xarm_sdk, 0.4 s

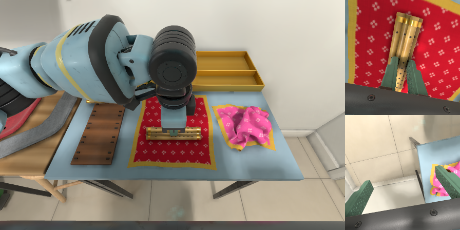R 337 -364 167, 0 0 -100, 0 100 0, 110. L 443 -3 28, 1 -1 -100, 100 0 1, 17. Base. Head 0 54. Camera 244 0 364, 58 0 -81, 0 -100 0
right.set_servo_cartesian([336.5, -364.2, 167.3, -179.9, 0.1, -180.0])
right.set_gripper_position(850)
left.set_servo_cartesian([443.4, -2.7, 27.6, 179.4, 0.5, 90.1])
left.set_gripper_position(132)
base.move(0.0, 0.0, 0.0)
head.move(0.1, 54.4)

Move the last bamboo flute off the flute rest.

right.set_servo_cartesian([336.6, -364.2, 167.3, -179.9, 0.1, -180.0])
left.set_servo_cartesian([443.4, -2.7, 29.6, 179.4, 0.4, 90.1])
left.set_gripper_position(131)
